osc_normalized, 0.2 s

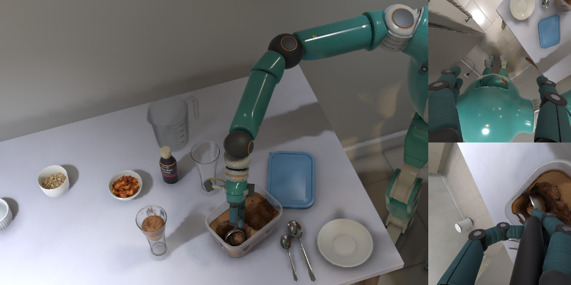R 725 -408 897, 53 18 -83, -78 -28 -56, 13, tips 0 26 115, 12 62 145, -12 51 147. L 306 -32 1230, -1 0 -100, 0 -100 0, 126, tips 0 75 145, 12 -74 147, -12 -74 147. Camera 1497 54 2443, -51 -33 -79, -47 88 -6

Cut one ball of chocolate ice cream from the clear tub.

[-0.024, 0.031, -0.005, -0.015, -0.006, 0.213, 1.00, 0.000, 0.000, 0.000, 0.000, 0.000, 0.000, 0.000, 0.000, 0.000, 0.000, 0.000, 0.000, 0.000, 0.000, 0.000, -1.00, 0.000, 0.000, 0.000, 0.000, 0.000, 0.000, 0.000, 0.000, 0.000]
